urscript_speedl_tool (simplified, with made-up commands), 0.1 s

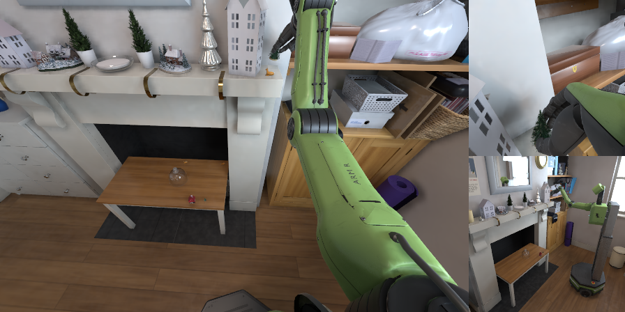R 157 144 691, -47 71 52, 74 0 67, 22, tips 14 26 124, 24 63 126, 7 64 126, -10 43 56. Base. Head -14 45. Camera 974, 0 70 71, 100 0 0

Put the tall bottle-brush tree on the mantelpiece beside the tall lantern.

speedl(in_tool([-0.041, 0.035, 0.084, 0.00, 0.00, 0.00]), a=5)
rq_move(236)
set_thumb([0.000, 0.000, 0.000])
set_index([0.000, 0.000, 0.000])
set_middle([0.000, 0.000, 0.000])
set_ring([0.000, 0.000, 0.000])
set_base([0.000, 0.000, 0.00])
set_head([0.00, 0.00])
